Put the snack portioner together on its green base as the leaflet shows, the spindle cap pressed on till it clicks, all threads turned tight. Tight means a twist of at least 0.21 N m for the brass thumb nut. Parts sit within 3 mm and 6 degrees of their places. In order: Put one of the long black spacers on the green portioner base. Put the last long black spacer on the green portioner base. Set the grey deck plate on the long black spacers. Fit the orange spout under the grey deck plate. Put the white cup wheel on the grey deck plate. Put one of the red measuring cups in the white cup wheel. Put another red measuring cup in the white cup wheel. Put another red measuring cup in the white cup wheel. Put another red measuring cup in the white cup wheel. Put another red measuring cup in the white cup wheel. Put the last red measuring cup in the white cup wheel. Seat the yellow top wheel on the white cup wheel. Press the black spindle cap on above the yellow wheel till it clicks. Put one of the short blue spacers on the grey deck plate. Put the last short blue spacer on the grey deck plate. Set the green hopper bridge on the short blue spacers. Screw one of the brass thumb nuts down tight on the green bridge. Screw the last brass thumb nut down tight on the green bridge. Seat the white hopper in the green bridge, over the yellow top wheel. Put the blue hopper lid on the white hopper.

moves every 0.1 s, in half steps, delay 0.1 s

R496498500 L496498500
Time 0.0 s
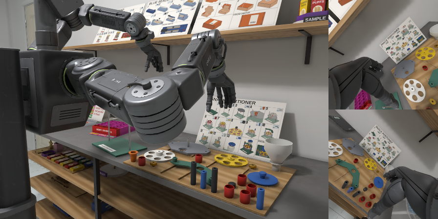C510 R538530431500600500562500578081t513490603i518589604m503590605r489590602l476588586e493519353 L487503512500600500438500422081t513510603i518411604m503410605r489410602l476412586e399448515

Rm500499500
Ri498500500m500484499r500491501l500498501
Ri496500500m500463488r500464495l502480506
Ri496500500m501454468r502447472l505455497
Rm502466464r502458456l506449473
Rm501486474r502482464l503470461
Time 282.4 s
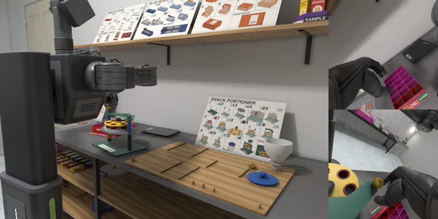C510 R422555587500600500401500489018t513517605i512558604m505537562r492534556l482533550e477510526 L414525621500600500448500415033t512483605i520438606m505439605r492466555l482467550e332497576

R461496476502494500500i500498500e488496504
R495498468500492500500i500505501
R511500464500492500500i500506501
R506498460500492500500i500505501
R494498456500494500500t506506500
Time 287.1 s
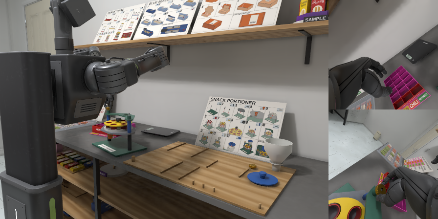C510 R421556583500600500423500564013t510522604i514556605m506538552r492536547l482535543e490491518 L414524621500600500448500415033t512483605i520438606m505439605r492466555l482467550e332497576

R500498496500524500500
R500498496500526500500
R500498496502526500500i509462478
R502498496502526500500
R500498496500526500500e484478499
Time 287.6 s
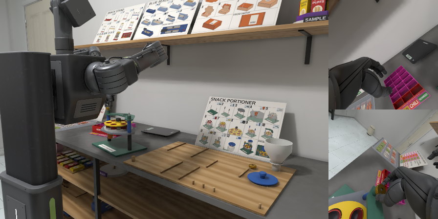C510 R421556583500600500434500575013t512522604i513556605m506538552r492536547l482535543e486484517 L414524621500600500448500415033t512483605i520438606m505439605r492466555l482467550e332497576

R500498496500526500500e492494502
R500498496500522500500
R500498496500516500500e500506502
R500498496500512500500
R500498496500500500500e500504502
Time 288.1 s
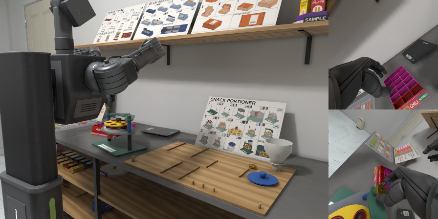C510 R420556583500600500446500584013t511522604i513557605m506538552r492536547l482535543e485483517 L414524621500600500448500415033t512483605i520438606m505439605r492466555l482467550e332497576

hold
hold
hold
hold
Rt513538481i508465482
R500496496t507518495i503482495
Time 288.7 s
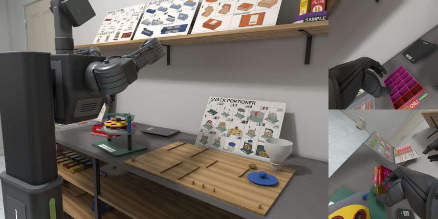C510 R420556583500600500445500584014t511521604i513557605m506538552r492536547l482535543e485483517 L414524621500600500448500415033t512483605i520438606m505439605r492466555l482467550e332497576

Rt499500500i500501500
Rt500499500
Rt500499500i499501500
R502494496t501499500i500501500
R506478496500504500500t501497500i500503500
R514462491500508500500t502490500i500510500m500499504r500499503l500500502
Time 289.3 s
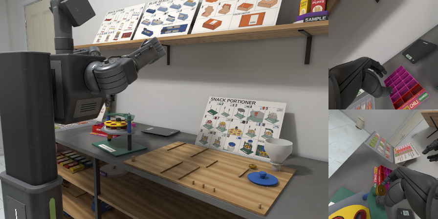C510 R421554583500600500446500584020t510518604i512562606m506538552r492536547l482535543e486482517 L414524621500600500448500415033t512483605i520438606m505439605r492466555l482467550e332497576

R541456474500518500500t502487500i500514500m500499505l500499502
R572464455500528500500t501491500i500509500m500500505r500498506l500498505
R600484440500536500500t501496500i500503500m500500505r500499503l500499503e570474439
R613504433500542500500m500500504e577488435
R619518433500542500500m500499504r500500502l501500501
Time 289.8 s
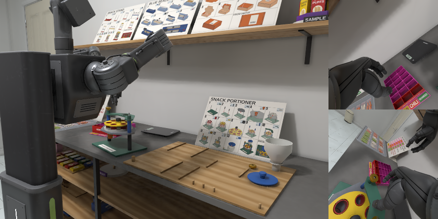C510 R438549573500600501467499594035t512507604i512572606m506537561r492534552l482533547e496475507 L414524621500600500448500415033t512483605i520438606m505439605r492466555l482467550e332497576

R619526433500544500500
R617532431498542500500l500500501
R615534431498542498500r500500502l500500501e567516429
R615534431498542498500l500500501e563518425
R617534431498544498500l500500501e559522422
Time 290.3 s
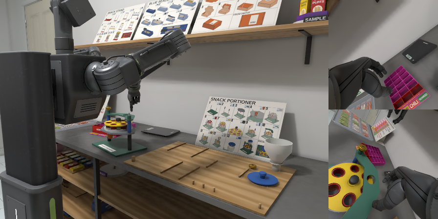C510 R460555561500600501494499600035t512507604i512572606m506536562r492534555l482533549e512478491 L414524621500600500448500415033t512483605i520438606m505439605r492466555l482467550e332497576

R617534431500544500500l500500501e563540415
R617534431500544500500e562554409 L502498492
R617534431498542500500e560566402 L509496472e500486498
R619534431498542498500e552570398 L516494445e500472494
R619534431498542498500e542572396 L525490413e502454490
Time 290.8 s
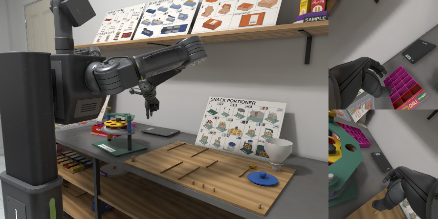C510 R488563547499600501528499596035t512507604i512572606m506536562r492534555l482533550e526489471 L415524616500600501448500415033t512483605i520438606m505439605r492466555l482467550e331496575

R617534429498544498500e532568397 L532488389e508442488
R617536429498544498500 L537488372e515428485
R617536431498544498500e512558401 L539488366498500500500e525418483
R619536431500544498500 L539492366e533408477
R617534431500544498500 L535496374e541406472
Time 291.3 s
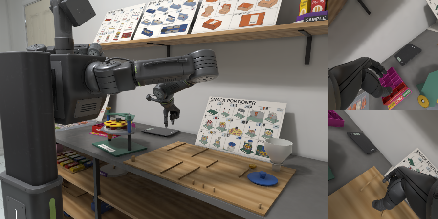C510 R511569534500600500554500584035t512507604i512572606m506536562r492534555l482533550e530502449 L423522592500600501448501415033t512483605i520438606m505439605r492466555l482467550e334481572

R617532431500542498500 L528506399e539422474
R615532433498542498500 L517516427e533448483
R615534435498542500500e490530440 L508516460e522476493
R615534435498542500500
R615532433500544498500
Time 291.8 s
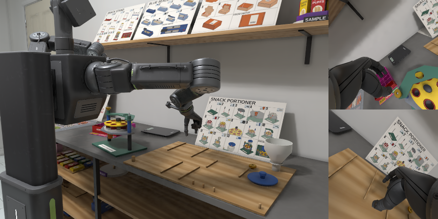C510 R536577521499600500577501563035t512507604i512572606m506536562r492534555l482533550e529508434 L428524578500600500448500415033t512483605i520438606m505439605r492466555l482467550e340470568

R613532433500544498500
R613532433500544498500
R615532433500542498500
R615532433500542498500
R615530435500542498500
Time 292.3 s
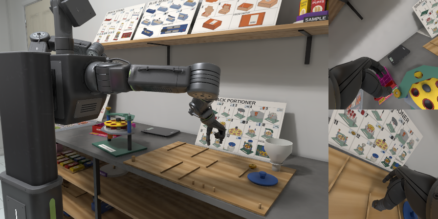C510 R561584507499600500593500536035t512507604i512572606m506536562r492534555l482533550e527511428 L428524578500600500448500415033t512483605i520438606m505439605r492466555l482467550e340470569

R613530435500542498500e509500518
R613530435500542498500
R610532438500532498500
R602534442500522498500
R580536455
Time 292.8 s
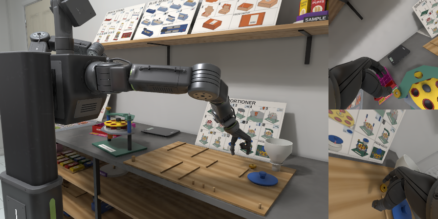C510 R585591494499600500599501511035t512507604i512572606m506536562r492534555l482533550e528512432 L428524578500600500448500415033t512483605i520438606m505439605r492466555l482467550e340470569

R555534470
R527524485
hold
hold
R498498500
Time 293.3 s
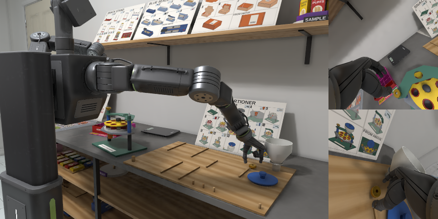C510 R593596490500600500600500509035t512507604i512572606m506536562r492534555l482533550e529514436 L428524578500600500448500415033t512483605i520438606m505439605r492466555l482467550e340470569

hold
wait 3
R496496502 L496500500
R494496502
hold
hold
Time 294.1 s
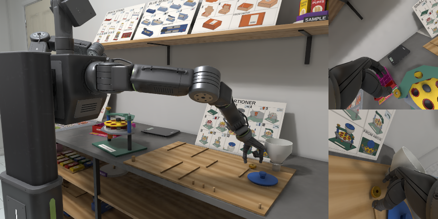C510 R593596490500600500600500509035t512507604i512572606m506536562r492534555l482533550e529514436 L428524578500600500448500415033t512483605i520438606m505439605r492466555l482467550e340470569

R498498500
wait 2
R498516500498500500500t500505500i500497500
R498532500
R498532500t500505500i500497500
Rt500504500i500496500
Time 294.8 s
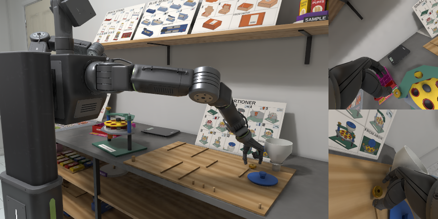C510 R593600490500600499600500509030t512511604i512569606m506536562r492534555l482533550e529515439 L428524578500600500448500415033t512483605i520438606m505439605r492466555l482467550e340470569

Rt500504500i500496500
Rt500504500i500495500
Rt500504500i500494500
Rt500504500i500494500
R498498500t500504500i500493500
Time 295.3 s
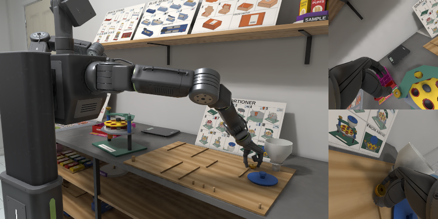C510 R593601490500600499600500509020t513517604i512562606m506536562r492534555l482533550e529515439 L428524578500600500448500415033t512483605i520438606m505439605r492466555l482467550e340470569

Rt500504500i500493500
Rt500504500i500493500
Rt500501500i501496499
Rt500505499i501491498m500500499r500500499
Rt501511497i502488496m500500497r500500497l501500498
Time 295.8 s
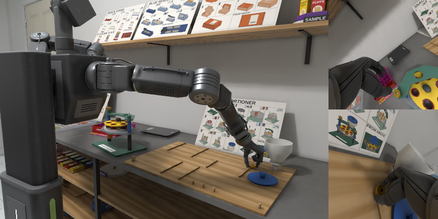C510 R593601490500600499600500509016t512518605i513557606m506536562r492534555l482533550e529515439 L428524578500600500448500415033t512483605i520438606m505439605r492466555l482467550e340470569

hold
Rt501513497i502488497m500500497
Rm500500497r500500498l501500498
Rt501512498r500500498
R496486500m500500497r500500498l500500498
